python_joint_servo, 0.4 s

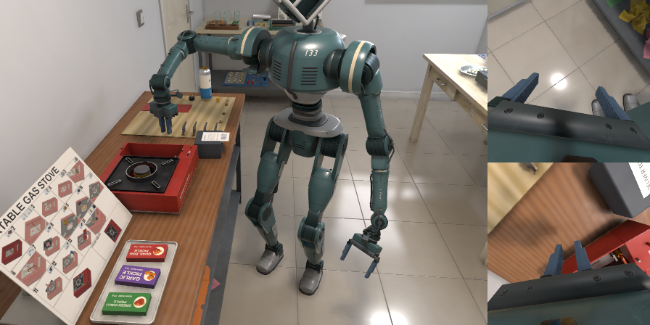R joints 60 90 -77 109 84 -75 18, 346 -462 911, 0 -1 -100, -3 100 -1, 23. L joints -11 18 -1 36 -64 25 -121, 224 370 468, 51 -17 -84, -35 -94 -2, 110. Torso joints 431. Base. Camera 1339 557 1618, -71 -46 -53, -53 84 -1
right.servo_j([1.053, 1.578, -1.339, 1.908, 1.471, -1.300, 0.316])
right.gripper.move(0.023)
left.servo_j([-0.199, 0.323, -0.021, 0.620, -1.124, 0.428, -2.117])
left.gripper.move(0.110)
torso.move(0.431)
base.move(0.000, 0.000, 0.000)

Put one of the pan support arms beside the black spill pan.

right.servo_j([1.047, 1.865, -1.517, 2.070, 1.474, -1.111, -0.037])
left.servo_j([-0.193, 0.320, -0.016, 0.607, -1.122, 0.432, -2.128])
torso.move(0.432)
